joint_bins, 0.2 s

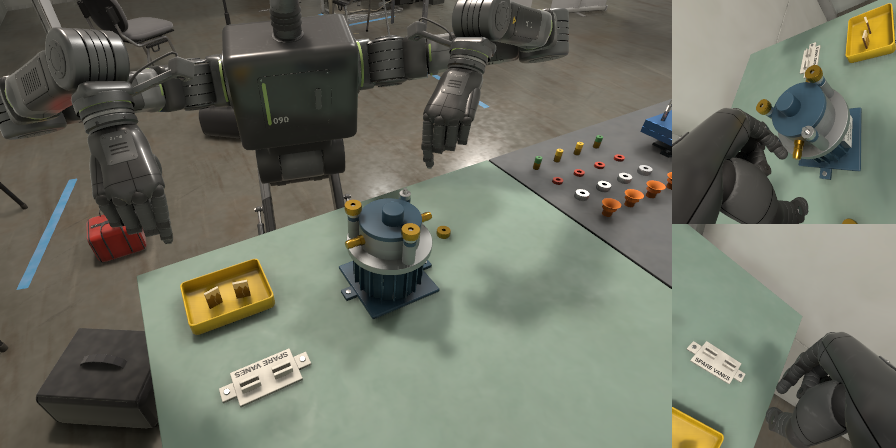R joints 118 50 -79 95 -95 82 -148, 564 -219 1050, 0 1 -100, 97 26 0, 7, tips 15 31 124, 15 63 125, 6 44 74, -10 40 66, -22 39 60. L joints 126 70 -86 123 103 -73 17, 419 214 1015, 1 0 -100, -76 65 -1, 28, tips 15 -17 125, 15 -76 125, 6 -44 74, -10 -40 66, -22 -39 60. Torso joints 176. Base. Camera 1037 -51 1417, -76 10 -65, 17 98 -5

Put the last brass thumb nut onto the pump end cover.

128 128 128 128 128 128 128 19 128 128 128 128 128 128 128 128 128 128 128 128 128 128 128 120 153 125 145 111 130 143 74 128 128 128 128 128 128 128 128 128 128 128 128 128 128 128 128 128 128 128
